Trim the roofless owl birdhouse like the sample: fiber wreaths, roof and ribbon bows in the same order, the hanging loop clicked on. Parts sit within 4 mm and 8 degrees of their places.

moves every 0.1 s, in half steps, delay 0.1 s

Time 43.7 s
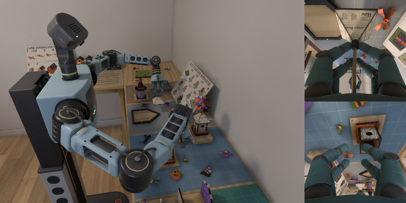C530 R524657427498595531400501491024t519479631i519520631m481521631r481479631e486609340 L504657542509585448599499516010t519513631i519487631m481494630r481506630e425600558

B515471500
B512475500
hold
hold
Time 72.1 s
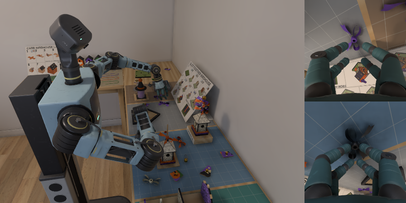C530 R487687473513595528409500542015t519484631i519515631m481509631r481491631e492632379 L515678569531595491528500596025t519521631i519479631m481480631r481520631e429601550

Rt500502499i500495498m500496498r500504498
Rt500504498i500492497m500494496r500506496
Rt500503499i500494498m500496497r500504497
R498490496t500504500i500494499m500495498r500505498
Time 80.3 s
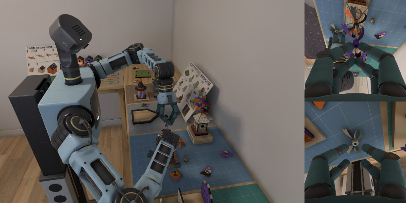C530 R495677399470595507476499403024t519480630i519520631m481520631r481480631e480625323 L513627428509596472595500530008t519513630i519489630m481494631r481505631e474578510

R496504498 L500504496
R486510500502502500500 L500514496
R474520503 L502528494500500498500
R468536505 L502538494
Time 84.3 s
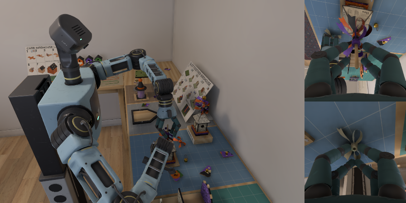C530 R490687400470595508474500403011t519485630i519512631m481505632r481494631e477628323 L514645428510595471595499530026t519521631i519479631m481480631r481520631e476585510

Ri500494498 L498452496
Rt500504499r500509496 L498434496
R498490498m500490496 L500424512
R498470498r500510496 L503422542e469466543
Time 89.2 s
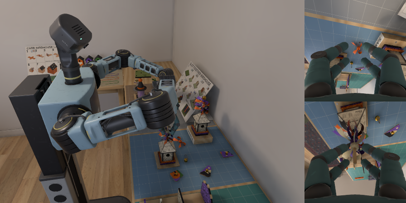C530 R513642429502595469600497498025t518479630i519521631m481520631r481480631e500576369 L520658489511595472593499536026t519521631i519479631m481480631r481520631e450595541

R498474496t500500501 L541558427500494500500
R502452492t500498501i500502500m500502500r500498500 L552566405498492500500
R506436486 L558570395498490500500
R521442464500516500500 L550566405498490498500
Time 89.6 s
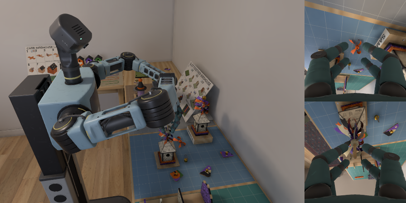C530 R513637429502595469600497498027t518478631i519521631m481521631r481479631e499573368 L527668477511595472592501539026t519521631i519479631m481480631r481520631e462600532

R543466433498542500500e493486474 L539556427500492498500
R560502407498572502500e499504460 L523540454
R570532393498594502500e503518454 L512524476
R570558393498610504500
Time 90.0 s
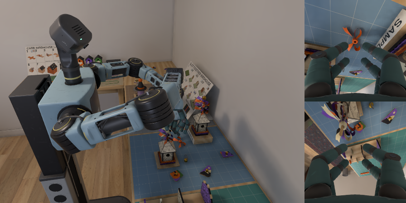C530 R521632418493595469596498472029t518478631i519522631m481522631r481478631e498573359 L534677466513595472590501543026t519521631i519479631m481480631r481520631e469604524

R566580401498616504500 L500504494
R558594415498610504500
R549602429498594502500
R537594445500568500500 L498500498
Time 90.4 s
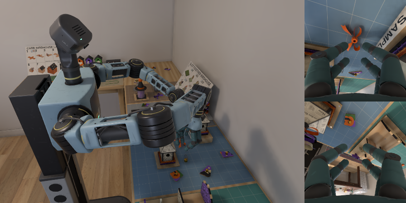C530 R532645402472594480558500419029t518478631i519522631m481522631r481478631e500582351 L534678465513595472590500543026t519521631i519479631m481480631r481520631e469604524

R525578459500540498500
R515554474
hold
hold
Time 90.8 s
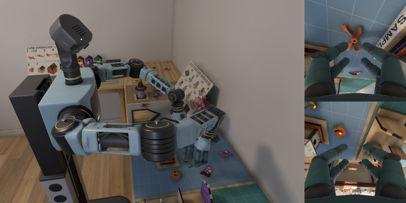C530 R536657396468594487537500407029t518478631i519522631m481522631r481478631e500588349 L534677465513595472590500543026t519521631i519479631m481480631r481520631e469604524

hold
R498502498500500500500
hold
hold
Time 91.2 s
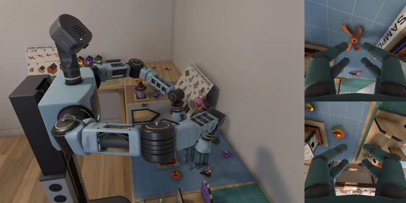C530 R536658396468594487537500407029t518478631i519522631m481522631r481478631e500588349 L534677465513595472590500543026t519521631i519479631m481480631r481520631e469604524

L504510486
L506522476
L507538470
L507548474t500496501i500506500m500505500r500495500
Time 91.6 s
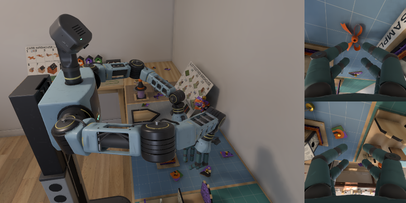C530 R536658396468594487537500407029t518478631i519522631m481522631r481478631e500588349 L535680462513595472590500543026t519521631i519479631m481480631r481520631e471606521

L506548482
L502538490t500495500i500506500m500505500r500495500
L498522496t500494500i500506500m500505500r500495500
L498510498t500494500i500506500m500505500r500495500
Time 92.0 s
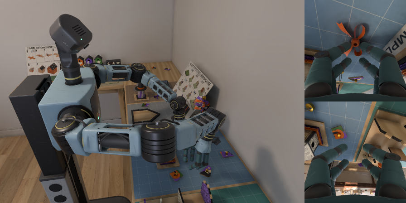C530 R536658396468594487537500407029t518478631i519522631m481522631r481478631e500588349 L536687460513595472590500543015t519516631i519485631m481485631r481515631e472609518

Lt500500499i500501500m500505500r500495500
Lt500501499m500505500r500495500
Lm500505500r500495500
Lm500505500r500495500
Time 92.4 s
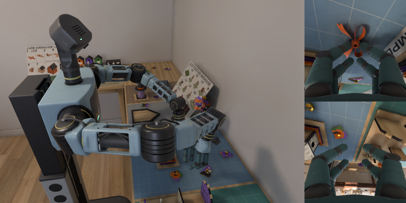C530 R536658396468594487537500407029t518478631i519522631m481522631r481478631e500588349 L536687460513595472590500543015t519516631i519485632m481491631r481509631e472609518

Li500502499m500503500
Lt500497499i500507498m500504498r500496498
Lt500496499i500508497m500504497r500495497
Lt500495498m500505497
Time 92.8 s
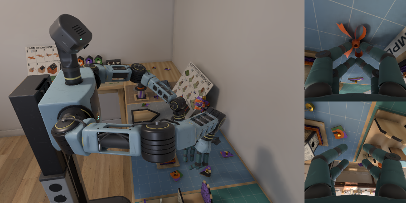C530 R536658396468594487537500407029t518478631i519522631m481522631r481478631e500588349 L536687460513595472590500543013t519516631i519487631m481493631r481507631e472609518

L498490498t500495499
L498468498
L498436496e496460518
L496400492e494446522
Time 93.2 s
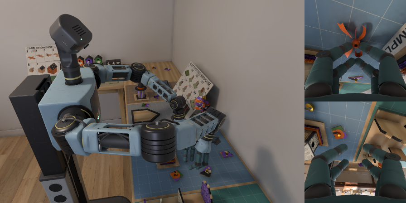C530 R536658396468594487537500407029t518478631i519522631m481522631r481478631e500588349 L536683460513595472590500543011t519515631i519487631m481494630r481506630e472607519

L494372488
L490352484t500495498i500508497m500506497r500494497
L484344478500502500500i500509497m500507497r500493497
L479342470t500494497i500510496m500508496r500492496
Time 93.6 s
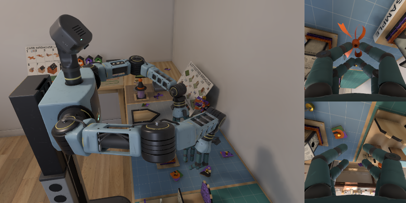C530 R536657396468594487537500407029t518478631i519522631m481522631r481478631e500588349 L535659459514595472590500543011t519514631i519488631m481494630r481506630e470595522

L473346461t500493498i500512496m500510496r500490496
L465350449500502500500t500493497i500513495m500511495r500489495
L455362433500504500500
L442378413t500492497
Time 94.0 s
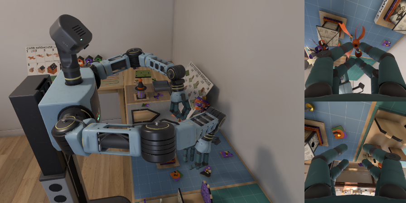C530 R536658396468594487537500407029t518478631i519522631m481522631r481478631e500588349 L530634451514595472591499542009t519514630i519489631m481494630r481506630e470584521

L432414399e505448470
L426460389500502502500e511462464
L434502399
L448526423
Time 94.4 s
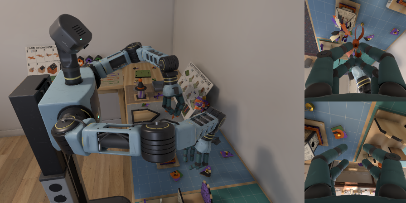C530 R536657396468594487537500407029t518478631i519522631m481522631r481478631e500588349 L518624434514595472591499541008t519513630i519489631m481494630r481506630e472577513

L467530451
hold
hold
hold
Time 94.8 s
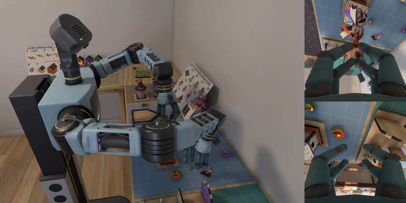C530 R536658396468594487537500407029t518478631i519522631m481522631r481478631e500588349 L514627428513595472591499541008t519513630i519489631m481494630r481506630e474577510

hold
hold
L500512496500502502500
L502524494498504506500
L502530494
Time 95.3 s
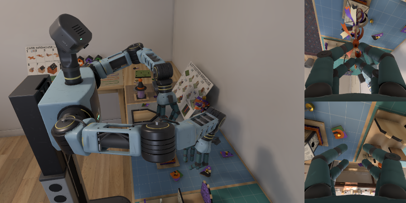C530 R536657396468594487537500407029t518478631i519522631m481522631r481478631e500588349 L514629428512595471592501540008t519513630i519489631m481494630r481506630e474578510

L502532496498502504500
L500536496
L498544498
L498544498
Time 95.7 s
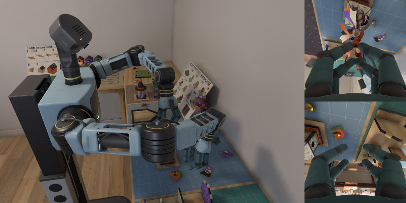C530 R536657396468594487537500407029t518478631i519522631m481522631r481478631e500588349 L515635428510595470592503539008t519513630i519489631m481494630r481506630e475582510

L498534498
L498520496
hold
hold
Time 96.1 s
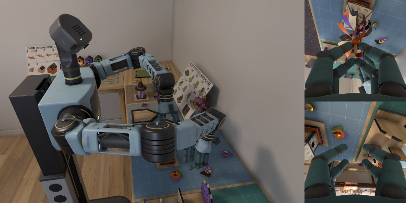C530 R536658396468594487537500407029t518478631i519522631m481522631r481478631e500588349 L515639428510595470592503539010t519514630i519488631m481494630r481506630e475583511

L500502498
hold
Lt500494498i500512495m500509496r500491496
Lt500497499i500506498m500505498r500495498
L498500498t500499500i500501500m500501500r500499500
Lt500502500i500498500m500498500r500502500
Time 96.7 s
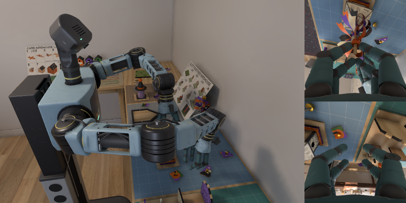C530 R536658396468594487537500407029t518478631i519522631m481522631r481478631e500588349 L515639428510595470592503539011t518514631i519487632m481494630r481506630e475583511

Lt500504500i500496500m500496500r500504500
Lt500508500i500493499m500488500r500512500
Lt500507500r500512500
Lt500502500m500491500
